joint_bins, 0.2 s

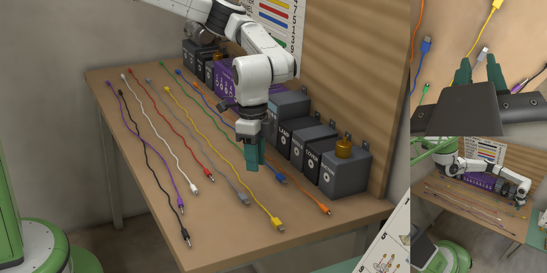R joints 18 69 90 80 -66 -80 -49, 578 -484 957, 4 -11 -99, -77 -63 4, 27. Torso joints 551. Base. Camera 121 -1336 1553, 32 82 -48, 93 -37 -2

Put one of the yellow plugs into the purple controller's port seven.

138 127 126 110 126 137 163 73 128 128 128 128
